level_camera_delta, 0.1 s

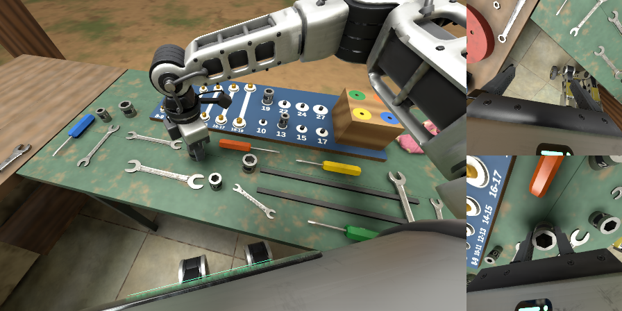R -97 360 270, 0 100 0, 52 0 -85, 40. L -457 173 125, 0 100 0, 98 0 21, 110. Base. Head -12 55. Camera 388, 0 82 57, 100 0 0

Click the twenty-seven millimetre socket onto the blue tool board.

R505472502500501500460 L500500500
